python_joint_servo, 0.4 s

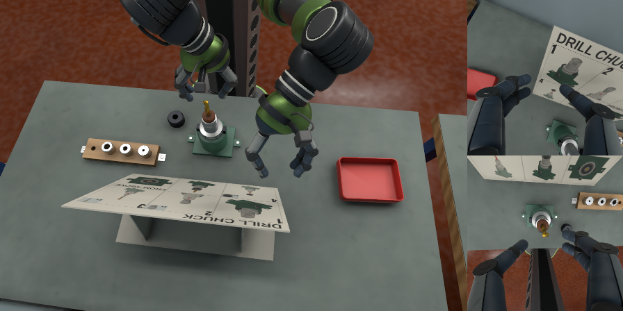R joints -53 35 70 31 -91 115, 414 290 254, 7 -9 -99, 52 -84 11, 54, tips 0 -36 146, 12 35 147, -12 34 146. L joints 46 4 111 45 -89 85, 495 515 273, 41 29 -86, 65 -76 6, 44, tips 0 32 145, 12 -30 147, -12 -30 147. Torso joints 839. Base. Camera 681 542 762, -31 -22 -93, -52 85 -3
right.servo_j([-0.925, 0.606, 1.223, 0.538, -1.580, 2.007])
right.gripper.move(0.054)
right.move_thumb(0.000, -0.036, 0.146)
right.move_index(0.012, 0.035, 0.147)
right.move_middle(-0.012, 0.034, 0.146)
left.servo_j([0.795, 0.077, 1.940, 0.791, -1.550, 1.476])
left.gripper.move(0.044)
left.move_thumb(0.000, 0.032, 0.145)
left.move_index(0.012, -0.030, 0.147)
left.move_middle(-0.012, -0.030, 0.147)
torso.move(0.839)
base.move(0.000, 0.000, 0.000)

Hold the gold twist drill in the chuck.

right.servo_j([-0.929, 0.620, 1.186, 0.531, -1.572, 2.008])
right.move_thumb(0.000, -0.036, 0.145)
left.servo_j([0.796, 0.078, 1.938, 0.792, -1.550, 1.475])
left.gripper.move(0.045)
